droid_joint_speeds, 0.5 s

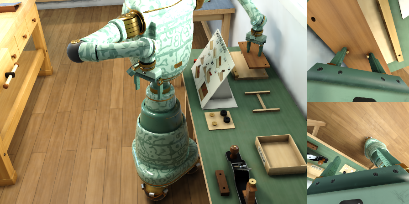R joints 108 86 -95 128 -124 118 -96, 329 -380 298, -1 0 -100, -99 -15 1, 110. L joints 71 96 -99 107 100 -68 -56, 283 530 100, 0 0 -100, -100 -4 0, 67. Torso joints 389. Base. Camera 1265 -1197 1157, -60 54 -59, 69 72 -4

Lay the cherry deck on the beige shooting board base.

[0.00, 0.00, 0.00, 0.00, 0.00, 0.00, 0.00, 0.00, -0.04, -0.04, -0.03, -0.04, -0.05, 0.08, -0.01, 0.48, 0.000, 0.000, 0.000, 0.000]
